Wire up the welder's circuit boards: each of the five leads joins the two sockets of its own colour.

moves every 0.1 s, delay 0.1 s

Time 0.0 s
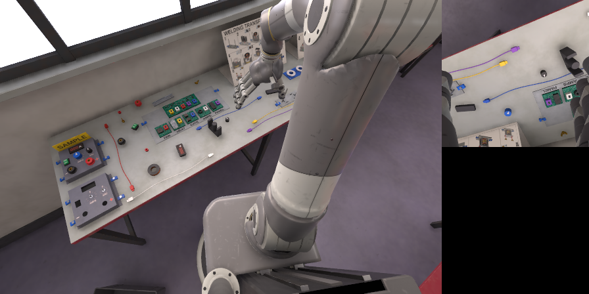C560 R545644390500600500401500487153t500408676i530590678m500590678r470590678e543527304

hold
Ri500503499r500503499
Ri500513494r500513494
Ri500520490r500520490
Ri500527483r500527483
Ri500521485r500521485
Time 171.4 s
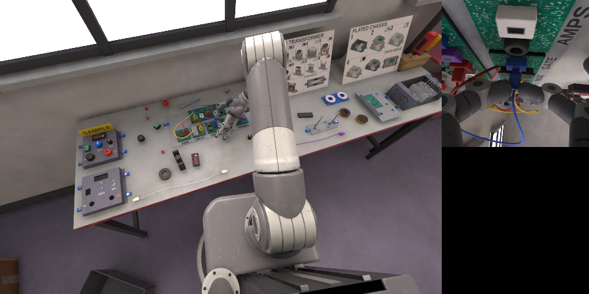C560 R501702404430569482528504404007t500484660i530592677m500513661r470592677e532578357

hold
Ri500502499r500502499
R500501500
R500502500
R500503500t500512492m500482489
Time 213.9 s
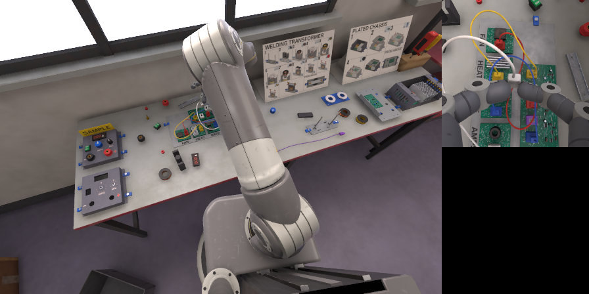C560 R489672404446583488469494595007t500483660i530604672m500513662r470604672e498559332

R514497472507498483500i500496502m500491495r500496502e471483459
R514498474507499483500i500496502r500496502
R513500475506499482500
R513502476506499482500i500498501r500498501
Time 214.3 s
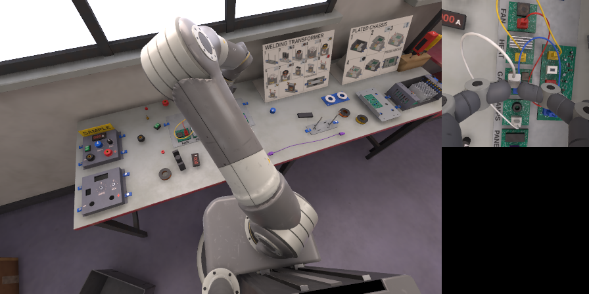C560 R495671392468595497466491594007t500483660i530600673m500512662r470600673e486552314

R513502477507499482500
R513503477507499482500
R514504477507499482500
R514505478507499482500
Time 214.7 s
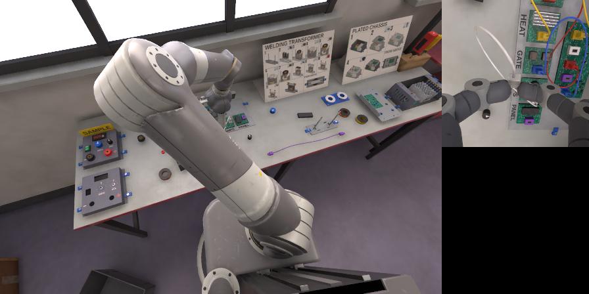C560 R502672382493599507463490592007t500483660i530599674m500512662r470599674e475552296

R515506479507499482500
R516507479507499482500
R516508480508499483500
R517510480508499483500
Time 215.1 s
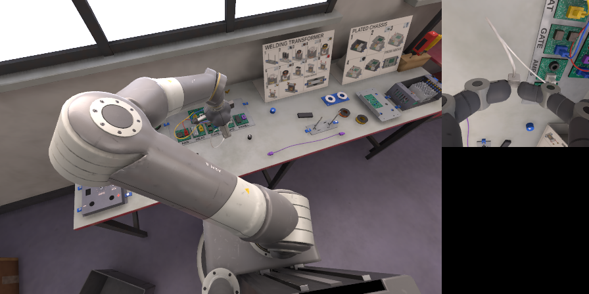C560 R509675372518597518459490591007t500483660i530599674m500512662r470599674e463561278

R518513480507499482500
R518515481507500482500
R518519482507500483500
R518525483507499483500
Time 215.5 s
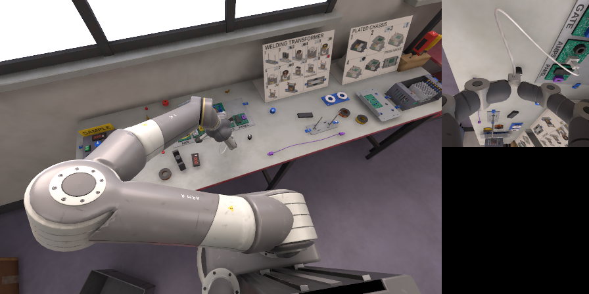C560 R518681364541586529456491590007t500483660i530599674m500512662r470599674e452580261

R517531486507499484500
R513537489505500488500
R508540493503500492500
R504536497
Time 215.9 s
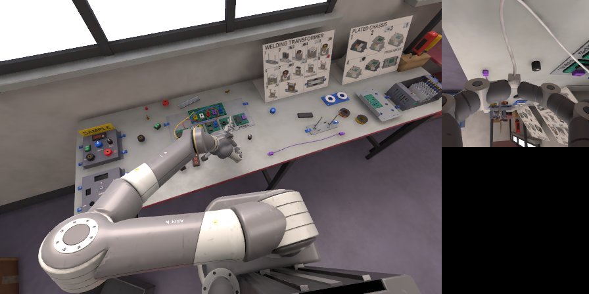C560 R525695358558573537454492588007t500483660i530599674m500512662r470599674e447605252

R501530498
R500522499500500500500
R500515500
R500507500i500501499m500493496r500501499
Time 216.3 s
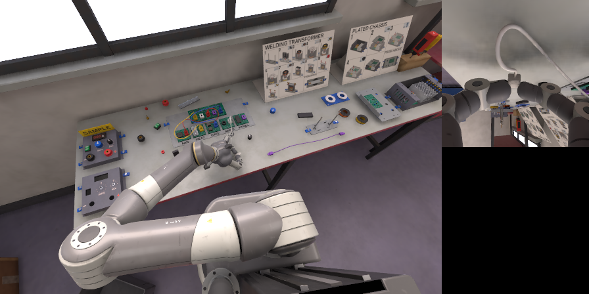C560 R525707358560571537454492588007t500483660i530599674m500512662r470599674e446613253

Ri500501499m500492496r500502499
hold
Ri500499501r500501500
R499502500r500499500
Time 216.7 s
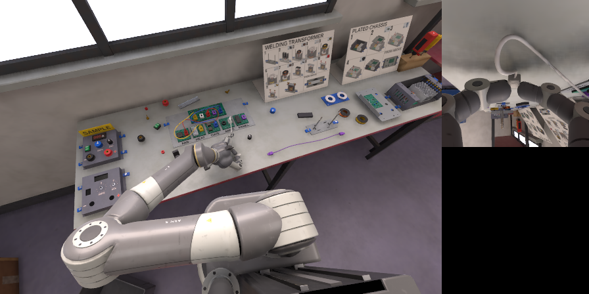C560 R525708358559571538454491588007t500483660i530602672m500513662r470601673e446612254

R499504500
R499506501
R499507501
R499507501
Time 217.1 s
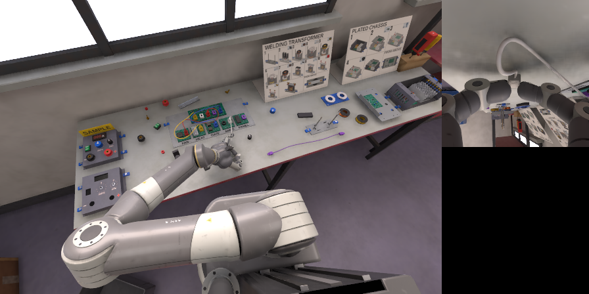C560 R525709358559571539454489588007t500483660i530603672m500513662r470600673e446612254

hold
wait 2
Ri500499500m500493496r500503499
Rt500501497i500506497m500499497r500512494
Rt500497498i500517489m500505498r500517489
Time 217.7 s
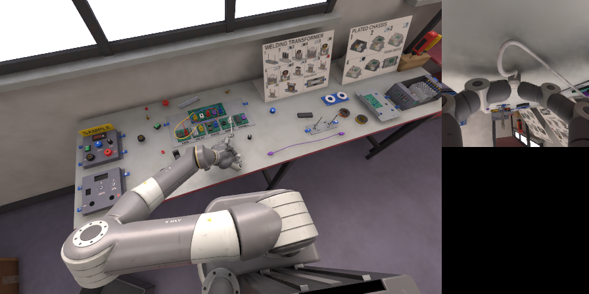C560 R525709358558571540455488588007t500483660i530604671m500513662r470602672e446612254

Rt500495499i500512492m500507499r500516489
Rt500495500i500507495m500507500r500514489
Ri500508493
Ri500509492
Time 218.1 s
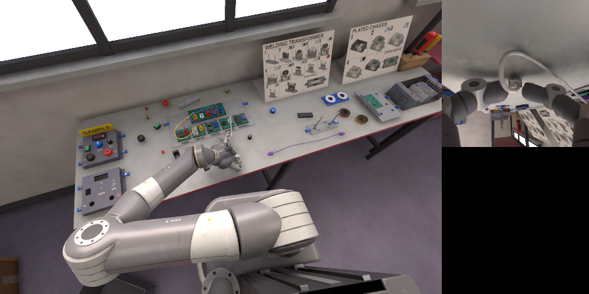C560 R525710358559571538454491588018t500479658i530619661m500519660r470622659e446613254

Ri500509492
Ri500503497
Ri500498502
hold
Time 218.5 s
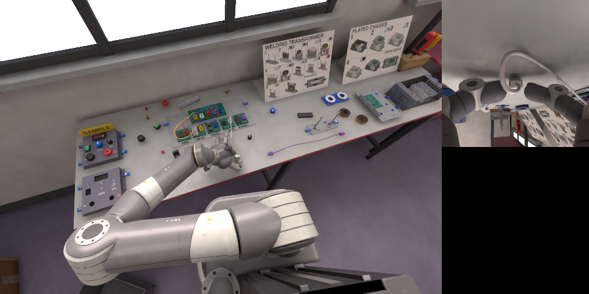C560 R525710358560571537454492588020t500477658i530626656m500520660r470624657e446614254

hold
R500500500496502507500
R500499501492503514500
R501499503491504516500
R500499501492505515500
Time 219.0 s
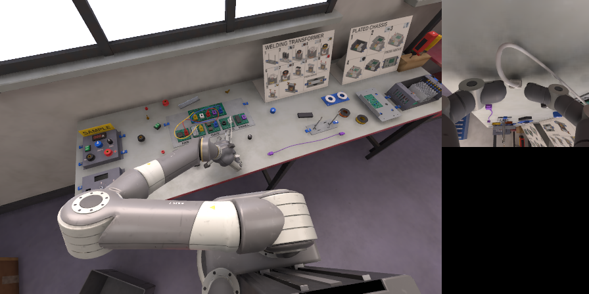C560 R525711358548583528459494591020t500477658i530625657m500520660r470624657e447595272

R499498500492505515500
R500498501492504515500
R501499502495502510500
hold
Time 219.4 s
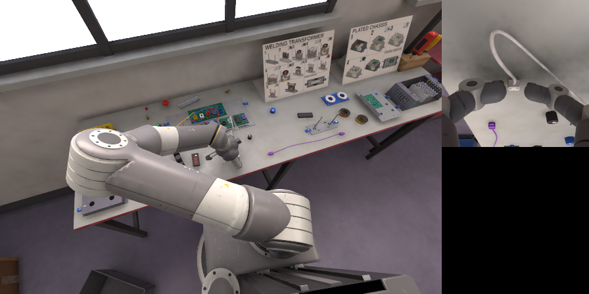C560 R524710358532593516465496593020t500477658i530625657m500520660r470624657e454580290

hold
hold
hold
R500500500
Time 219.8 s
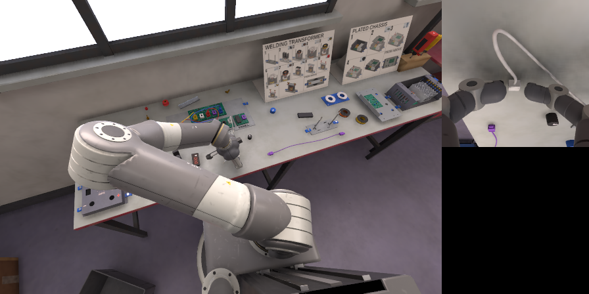C560 R524710358532593516465496593020t500477658i530625657m500520660r470624657e455579291

hold
hold
R501499501
hold
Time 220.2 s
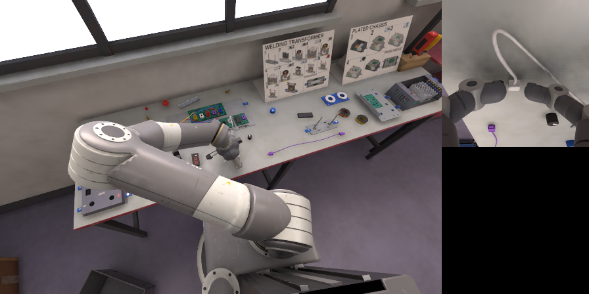C560 R524710358532593516465496593020t500477658i530625657m500520660r470624657e455579291

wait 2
Rt500505500m500495500
hold
Rt500505500m500495500
Rt500504500m500495500
